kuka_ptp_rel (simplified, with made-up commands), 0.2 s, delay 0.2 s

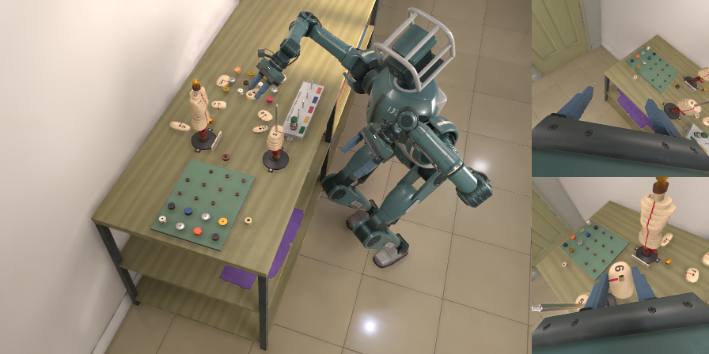R joints 122 65 -95 115 -102 74 49, 516 -273 285, 73 6 -68, 8 -100 0, 40. L joints 138 64 -87 113 -83 88 43, 433 258 397, 72 -13 -68, -17 -98 0, 91. Torso joints 244. Base. Camera 1109 1055 1585, -27 -56 -78, -90 44 0

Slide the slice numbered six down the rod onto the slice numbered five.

R: PTP_REL {A1 1.65, A2 -1.94, A3 1.21, A4 -2.48, A5 7.07, A6 -1.55, A7 -7.55}
R: GRIP(29.9)
